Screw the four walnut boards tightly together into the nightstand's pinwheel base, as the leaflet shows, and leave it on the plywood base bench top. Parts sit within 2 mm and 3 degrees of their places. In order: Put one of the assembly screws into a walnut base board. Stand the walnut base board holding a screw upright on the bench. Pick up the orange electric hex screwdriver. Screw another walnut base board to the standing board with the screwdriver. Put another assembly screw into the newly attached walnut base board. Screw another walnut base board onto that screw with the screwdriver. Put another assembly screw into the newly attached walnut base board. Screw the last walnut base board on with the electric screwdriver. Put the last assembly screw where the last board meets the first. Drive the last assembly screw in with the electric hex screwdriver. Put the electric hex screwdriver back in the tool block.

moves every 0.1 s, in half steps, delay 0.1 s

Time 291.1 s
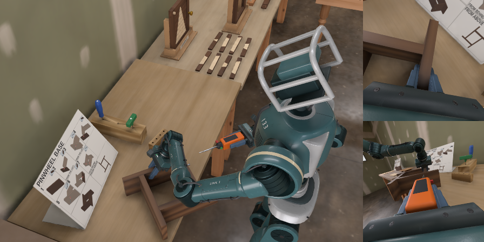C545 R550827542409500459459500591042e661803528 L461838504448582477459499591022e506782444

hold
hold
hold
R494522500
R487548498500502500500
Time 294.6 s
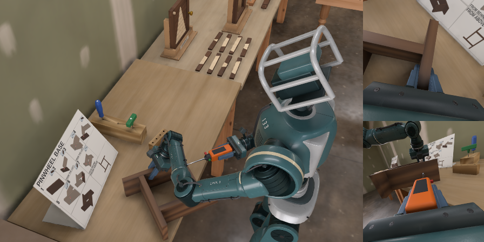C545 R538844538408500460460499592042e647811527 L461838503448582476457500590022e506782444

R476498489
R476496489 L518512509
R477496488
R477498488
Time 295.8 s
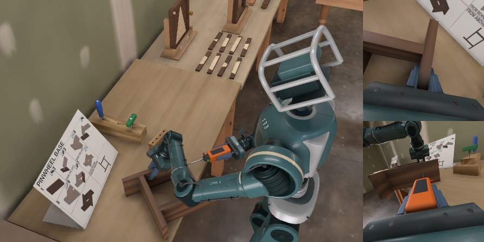C545 R536844537408500460460498592042e645812527 L461838503448582476457500590022e506782445

R475496487
R475498487
hold
hold
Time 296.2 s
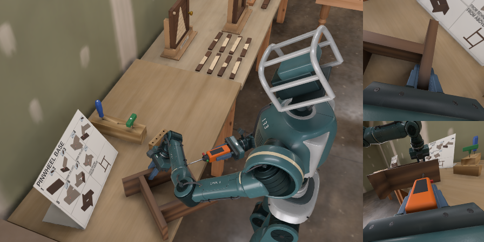C545 R535844537408500460460497592042e645812527 L461838503448582476457500590022e506782445

hold
hold
R477498488
hold
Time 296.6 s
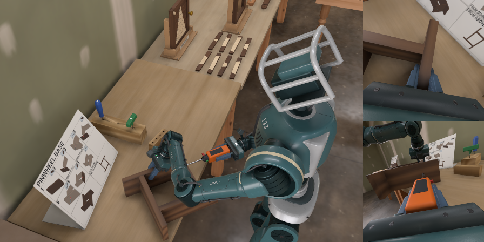C545 R535844537408500460460497592042e645812527 L461838503448582476457500590022e506782445

R477498488
R477498488
R477498488
R477498488
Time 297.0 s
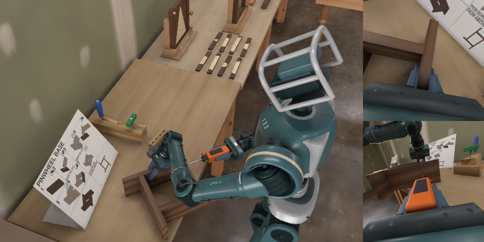C545 R534844537408500460460497592042e644812527 L461838503448582476457500590022e506782445

R476498489
R476498489
R475498487
R475498487
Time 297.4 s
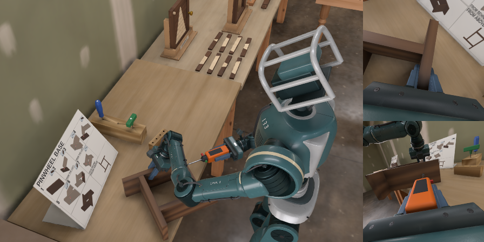C545 R533844536408500460460497592042e644812527 L461838503448582476457500590022e506782445

R475498487
R475498487
R473498488
R473496488
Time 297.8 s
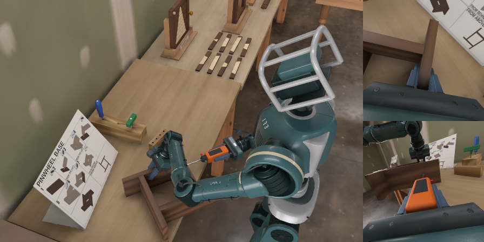C545 R533844536408500460460496592042e644812526 L461838503448582476457500590022e506782445

R472496486
hold
R475498487492502496500 L520512510
R475498487
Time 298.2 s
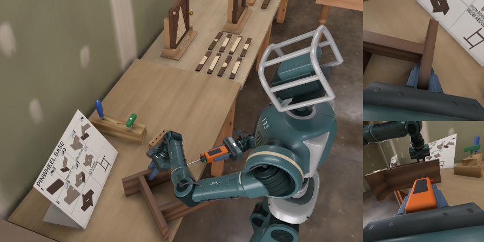C545 R532844536408500460460496592042e643812526 L461838503448582475457500590022e506782444

hold
hold
hold
hold
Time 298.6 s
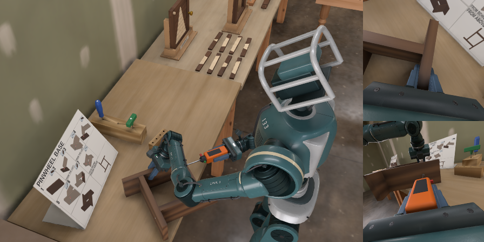C545 R532844536408500460460494592042e643812526 L461838503448582475457500590022e506782445

R476498489
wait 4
R482498491492502494500 L516512510
R489498493494500495500 L513512508501504497500
R492498496495500497500 L508512506499504498500
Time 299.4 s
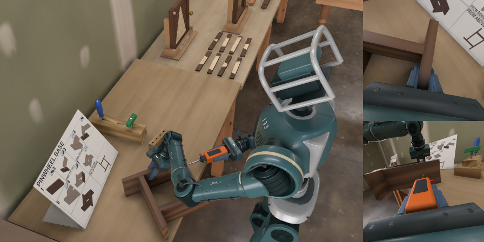C545 R532844536408500460460494592042e643812526 L461838503448582475457500590022e506782445

R495498497497500499500 L506512505
R497498497 L506512505500504500500
R499500498498500501500
R503500501
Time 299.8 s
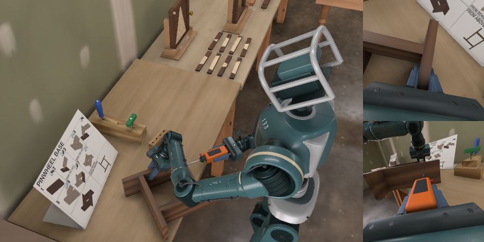C545 R532843535408501461461493592042e644812526 L461838503448582475457500590022e506782445

R505500503
R513498507
R521498508497500499500
R532498515
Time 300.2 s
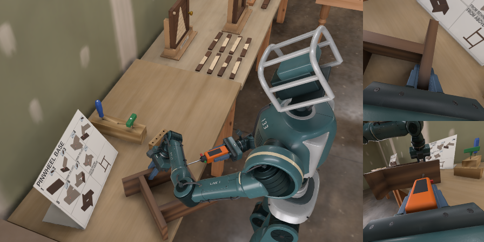C545 R534843536408500461461494592042e645812526 L461838503448582476457500590022e506782445

R546498521498500501500 L503512503
R563492528 L501510510500508500500
R575482533 L498506520500516500500
R575460533497500499500 L495504531500526500500
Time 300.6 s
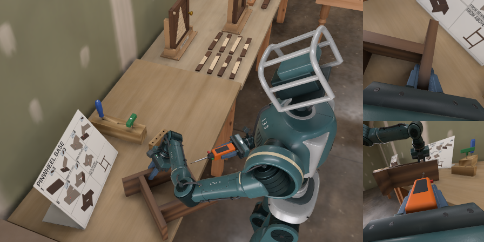C545 R543843540408500461461495592042e651809527 L461838503448582476458500591022e506782445

R571438532e561458500 L489500533500530500500
R568424529496500499500e560454498 L488498535500534500500
R565422528e558450498 L487496538500536500500
R563422526496500499500e554448500 L489496537500536500500
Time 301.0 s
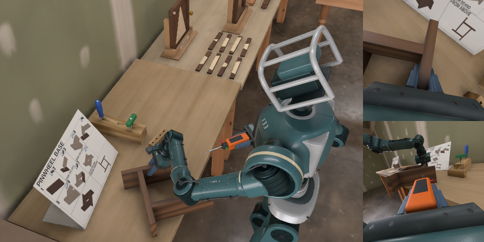C545 R559831547408501461461497592042e664800527 L459838510444582486475500597022e505781445

R560426525 L492496534500534500500
R550438520496500501500 L494496533500532500500
R536454514 L496496533500534500500
R519474507498500501500 L495496531500534500500
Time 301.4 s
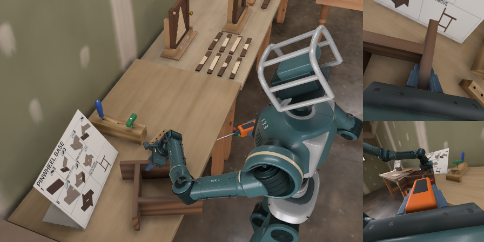C545 R572816552408501461461499592042e675789527 L457838517443582499498500600022e505780446

L496496526502534499500
L496496522502532499500
L498496521502530499500
L500496519502524499500
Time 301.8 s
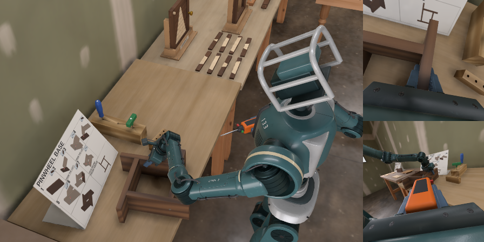C545 R574813553408501461461500592042e676787526 L456838523444582512522500598022e503778444

R501500502 L500496515502518499500
L500496506502512499500
hold
hold
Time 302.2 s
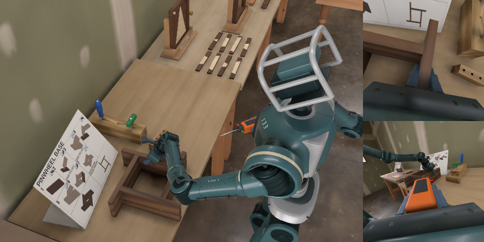C545 R574813553408501461461500592042e676787527 L456838525446582519533501594022e503778444

R488496510498502494500 L501496502502502499528
R476494522498508486500
R465490536498512480500
R457490545496514474500 L501502497500502500500
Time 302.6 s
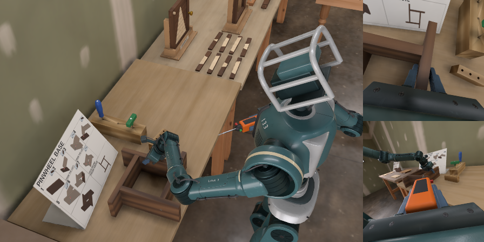C545 R571812556407507464464504593042e677787531 L456837526446582520534500594038e503777444

R450488549495516470500 L503492497
R449488552494518468500 L503476497
R450488554496518468500 L505456496
R450488554497518470500e490460627 L508442491
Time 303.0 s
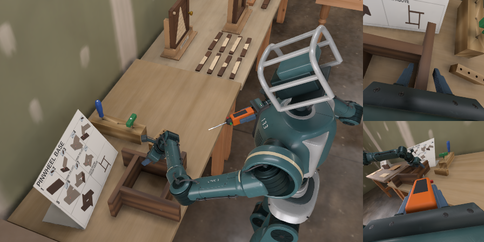C545 R560810567407526474477514596042e678782552 L456833525446582520535500594050e501776442

R449486552495518470500e473472613 L513434475501504502500
R449484552495518470500e459496588 L517432453501508504500
R450482554497520470500e445506580 L518438431503510503500
R452484555497520470500 L521444420504512505500
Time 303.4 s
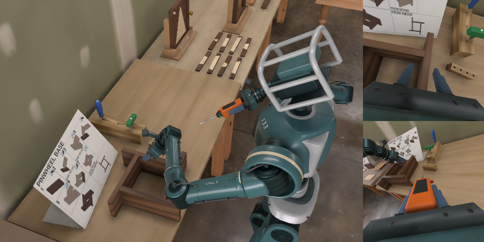C545 R551808576412544482490520597042e673779569 L459821520445581522537500593050e499772434

R454486554495520470500 L521450414504514507500
R454484552494520468500 L523450413504516507500
R454484552494520468500 L521450414504514505500
R455484550495518470500 L520450416502514506500
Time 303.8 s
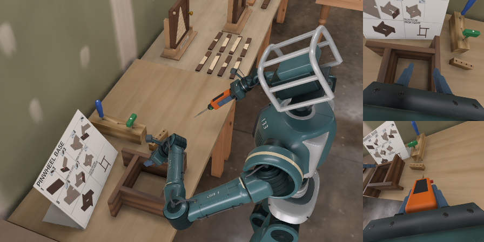C545 R541806587423563492508523597042e658778587 L464810503444577530546499589050e498767412

R460484546496516474500 L518456423502512506500
R466484540497514478500 L517462434503512503500
R470486537496514480500 L516464438503510503500
R468486537495514478500 L517464440504510505500
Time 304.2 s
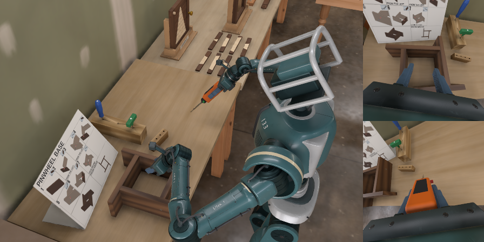C545 R532803597438579498526522594042e639767603 L469799485444574538555499583050e506758388

R464484539497514476500 L517464440502510506500
R461482542496516474500 L514466443501510504500
R457482545495516472500 L512470450503508503500
R454480548495516472500 L508480466503506501500
